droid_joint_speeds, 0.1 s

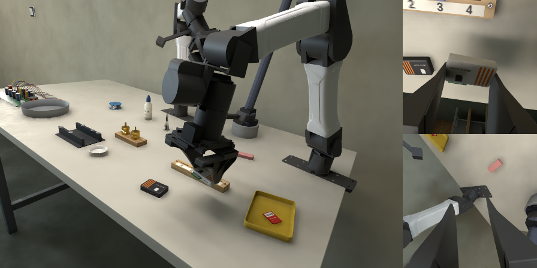R joints 52 -20 102 62 67 -101, 231 -34 251, 2 67 -74, -32 -70 -64, 40. L joints 16 25 85 61 87 16, 420 177 70, 14 -9 -99, 2 100 -8, 54. Camera 774 456 335, -70 -61 -37, -68 73 10

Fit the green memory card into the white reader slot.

[0.00, 0.00, 0.00, 0.00, 0.00, 0.00, 0.46, -0.07, 0.16, 0.01, -0.17, 0.37, 0.63, 0.41]
